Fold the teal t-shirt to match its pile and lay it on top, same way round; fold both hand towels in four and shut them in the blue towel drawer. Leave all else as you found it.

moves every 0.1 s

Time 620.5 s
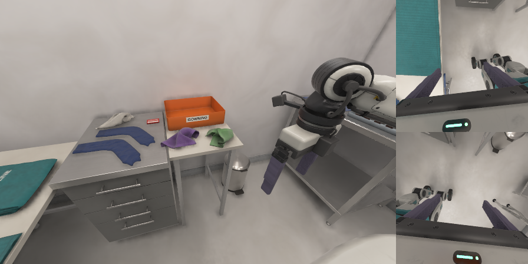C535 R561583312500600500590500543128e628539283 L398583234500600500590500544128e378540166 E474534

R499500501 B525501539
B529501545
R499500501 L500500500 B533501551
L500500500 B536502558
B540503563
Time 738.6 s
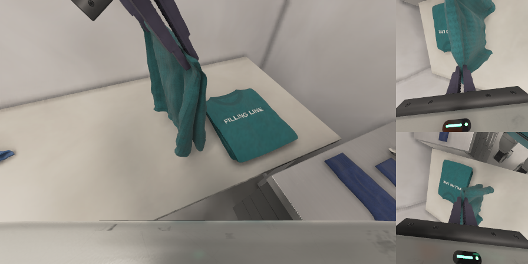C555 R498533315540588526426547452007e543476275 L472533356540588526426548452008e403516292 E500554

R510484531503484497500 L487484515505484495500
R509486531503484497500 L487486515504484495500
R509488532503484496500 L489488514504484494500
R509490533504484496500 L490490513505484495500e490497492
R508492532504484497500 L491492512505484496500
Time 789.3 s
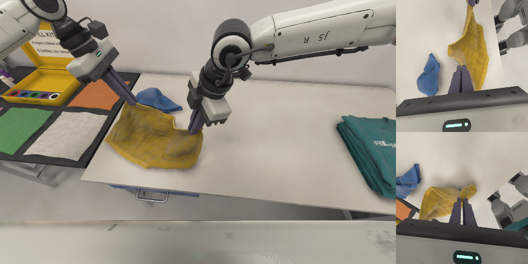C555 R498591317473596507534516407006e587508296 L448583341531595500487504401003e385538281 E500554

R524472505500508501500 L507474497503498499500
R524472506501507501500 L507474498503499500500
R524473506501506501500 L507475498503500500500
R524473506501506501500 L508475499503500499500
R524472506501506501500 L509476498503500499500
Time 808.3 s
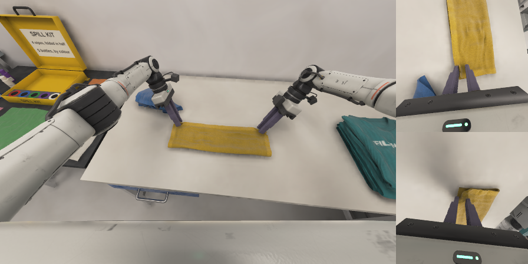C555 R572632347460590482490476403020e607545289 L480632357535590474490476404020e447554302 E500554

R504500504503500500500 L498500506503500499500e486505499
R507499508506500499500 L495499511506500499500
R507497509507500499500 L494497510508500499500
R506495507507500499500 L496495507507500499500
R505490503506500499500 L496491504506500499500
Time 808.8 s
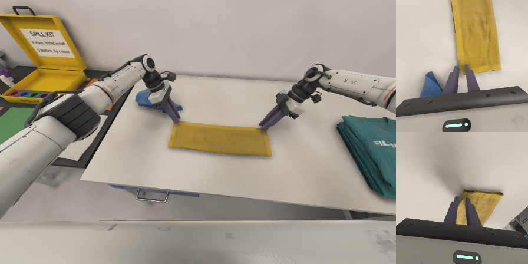C555 R576631350462592491490487401020e611543286 L477630361536592484489487401020e434558301 E500554

R505485501505500500500 L497485503505500499500
R504480501504500500500 L496480501504500499500
R503478500504500500500 L496478500503500500500
R502485499 L498485500502500500500
L500494500
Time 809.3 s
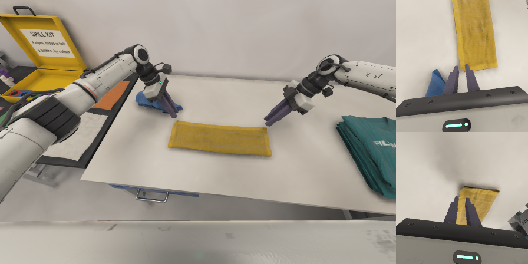C555 R577622350462592498490493401020e617538281 L476621361536593490489493401020e423558299 E500554

hold
hold
R496489498501500497520 L488487490502500502522
R493479496503500493500 L477474481505500505500
R492474495504500492500 L470469476507500507500
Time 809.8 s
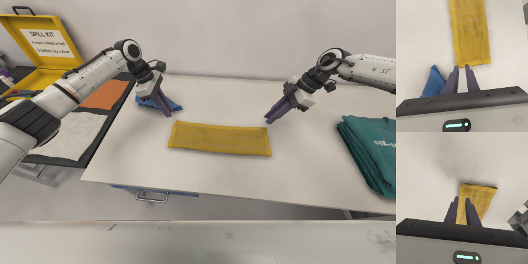C555 R575616349468595500489497401020e619534280 L470614356532595495490498401021e414557296 E500554

R493477494503500492500 L470471476506500507500
R495480493503500492500 L471473477505500507500e464488483
R494482492503500493500 L470475478505500506500e466486482
R493484491503499493500 L469478477505500506500
R494486490503497493500 L469480477503498506500
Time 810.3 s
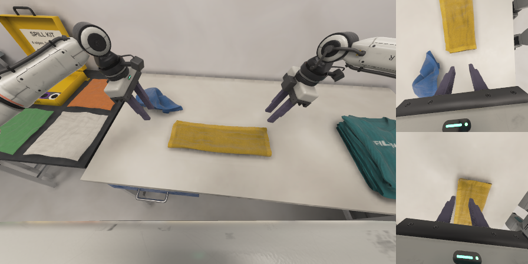C555 R572606345482598506490505401040e621526277 L453601344520598506490508401042e393552286 E500554

R496488489502491493500e500486497 L469482477500494506500
R496489487502486493500e499489499 L469483476497491506500
R495490486501484493500e500492498 L468484476496489506500
R496490485501484493500e500492498 L467485476496489505500
R497492484501484493500 L467487476496489505500
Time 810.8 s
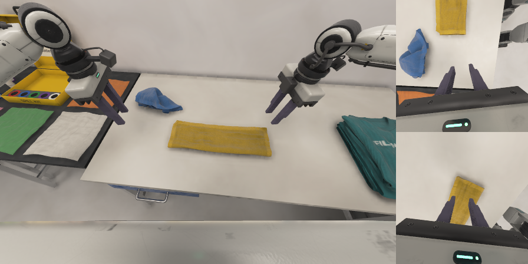C555 R569600337493600507518508402040e621521275 L435592331509600504508504400042e382546276 E500554

R497493484502484494500 L467488476496489506500
R497495483501484494500 L466490476496489506500
R498496483501485494500 L468491478497490505500
R498498489501491496500 L480495487498494503500
R500500496 L494499496
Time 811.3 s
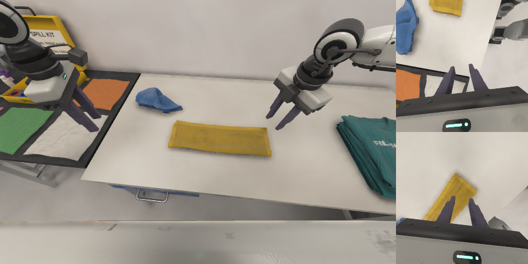C555 R568598330501600509541508409040e622519274 L421588321500600501524501403042e374543266 E500554

L500501500
hold
B500500501
B503500510
B509500525
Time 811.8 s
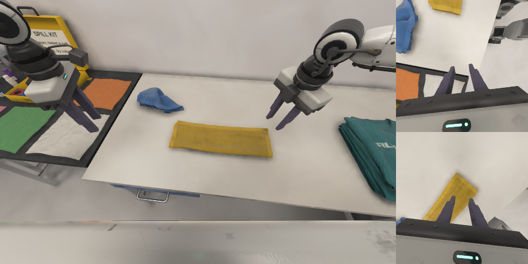C555 R568598330501600509540508409040e622519272 L421588321500600500523500403042e375543267 E500554

L499500501 B515501542
R498501502 L498501501 B519501556
B522501563
L499500499500499500500 B522501564
R500500500 B521501559
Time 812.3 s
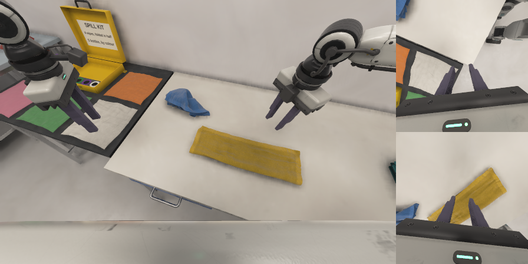C555 R568598330501600509540507409040e623519270 L421588320500600500524500403042e375542267 E500554

B517501550
B512501535
L501500500 B506500517
R501499499
R502500499 L502499500
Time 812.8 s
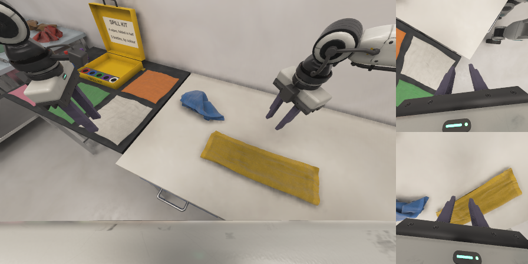C555 R568598330501600508540507409040e621518274 L421588321500600500524500403042e374543266 E500554

hold
hold
R500500500
hold
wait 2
R479505501498493499500
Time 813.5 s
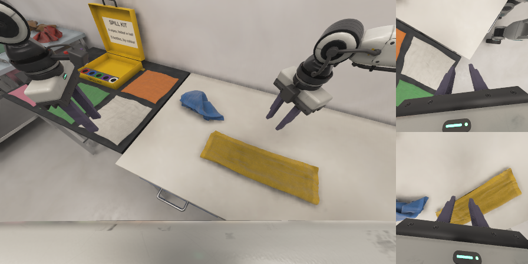C555 R568598330501600509540508409040e622519273 L421588321500600500524500403042e374543266 E500554

R459511502496486498500
R451515503495484497500
R452516503496484498500
R455519502496484498500e461504530
R457520502496484498500
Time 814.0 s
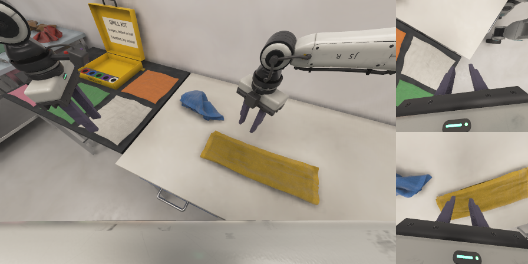C555 R545606331504600501564498424040e603520291 L421588321500600500524500403042e374543266 E500554

R458522502496484498500
R459524502496485498500
R461526502497485498500
R462529502498484499500
R464532502498485499500
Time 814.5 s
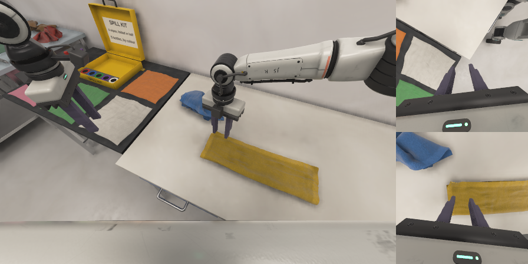C555 R522620332509599495584490446040e580529302 L421588321500600500524500403042e374543266 E500554

R468532501498486499500
R480520500499491499500
R493507500
hold
hold
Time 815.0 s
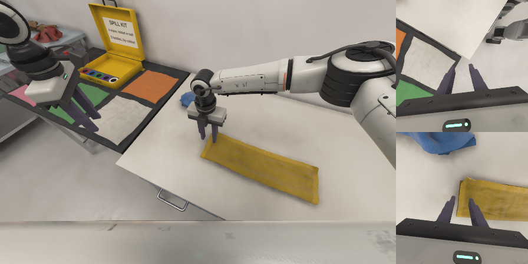C555 R513629333511599494590487459040e568535304 L421588321500600500524500403042e374543266 E500554

hold
hold
R500508501
R500517501
R501521500
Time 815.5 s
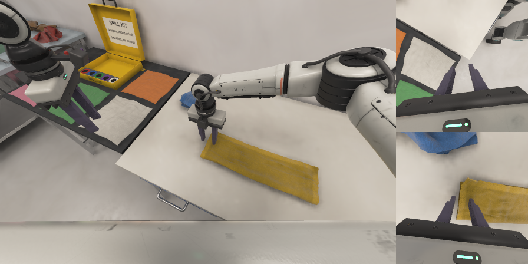C555 R513634333511599494590487458040e568538304 L421588321500600500524500403042e374543266 E500554

R500518500
R500511500
hold
hold
hold
R503502498499500498487
